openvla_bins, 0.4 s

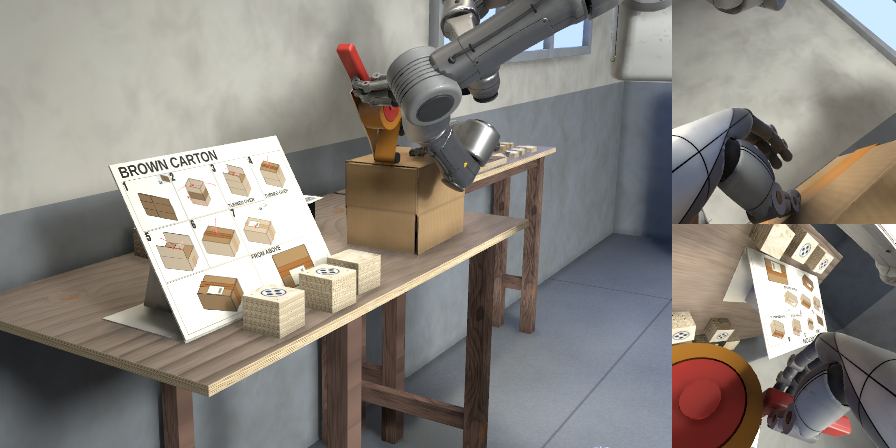R 56 -273 1670, -85 -13 51, -46 66 -59, 17, tips 15 29 135, 25 61 133, 6 65 135, -11 68 132. L 168 -185 1886, -45 40 80, 32 91 -27, 36, tips 15 -27 133, 25 -79 135, 6 -78 135, -11 -80 131. Base. Camera 485, 0 -97 -24

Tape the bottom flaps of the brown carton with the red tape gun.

122 134 119 124 128 130 6 128 128 128 128 129 129 128 128 128 129 128 128 128 128 128 128 128 128 154 128 130 128 128 128 128 128 128 128 128 128 128 128 128 128
